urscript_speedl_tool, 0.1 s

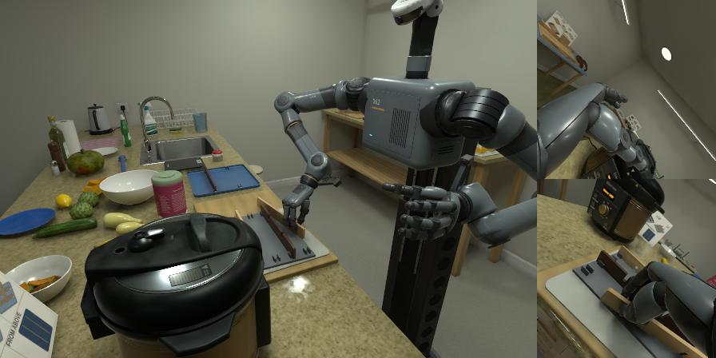R 80 532 866, -7 99 -13, -80 -13 -58, 3, tips 16 36 123, 24 55 124, 6 55 124, -13 42 57. L 229 247 483, -98 -17 7, 6 6 100, 96, tips 17 13 122, 29 -106 123, 6 -107 125, -18 -107 121. Base. Camera 598, -1 39 92, 100 2 0

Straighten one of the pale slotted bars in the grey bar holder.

speedl(in_tool([0.000, 0.000, 0.000, 0.00, 0.00, 0.00]), a=5) # right
rq_move(255) # right
set_thumb([0.000, 0.000, 0.000]) # right
set_index([0.000, 0.000, 0.000]) # right
set_middle([0.000, 0.000, 0.000]) # right
set_ring([0.000, 0.000, 0.000]) # right
speedl(in_tool([0.000, 0.000, 0.000, 0.00, 0.00, 0.00]), a=5) # left
rq_move(0) # left
set_thumb([0.000, 0.000, 0.000]) # left
set_index([0.000, 0.000, 0.000]) # left
set_middle([0.000, 0.000, 0.000]) # left
set_ring([0.000, 0.000, 0.000]) # left
set_base([0.000, 0.000, 0.00])
